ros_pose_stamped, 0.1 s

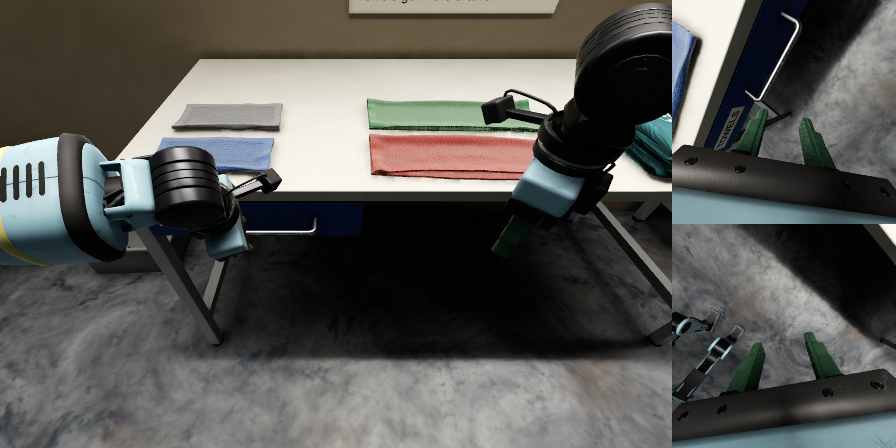R 497 -226 919, 8 1 -100, 77 -64 6, 51. L 590 162 812, 48 0 -88, -84 -30 -45, 41. Base. Head 0 46. Camera 223 0 1217, 70 0 -72, 0 -100 0
right_pose: {position: {x: 0.4969, y: -0.2261, z: 0.9190}, orientation: {x: 0.905, y: 0.424, z: 0.037, w: 0.015}}
right_gripper: {position: 0.0507}
left_pose: {position: {x: 0.5904, y: 0.1622, z: 0.8123}, orientation: {x: -0.782, y: 0.573, z: -0.198, w: 0.144}}
left_gripper: {position: 0.0406}
base: {forward: 0.0000, left: 0.0000, turn_left: 0.000}
head: {pan: 0.000, tilt: 0.801}

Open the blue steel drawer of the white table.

right_pose: {position: {x: 0.4969, y: -0.2260, z: 0.9198}, orientation: {x: 0.905, y: 0.424, z: 0.038, w: 0.015}}
left_pose: {position: {x: 0.6072, y: 0.1485, z: 0.7937}, orientation: {x: -0.744, y: 0.605, z: -0.220, w: 0.178}}
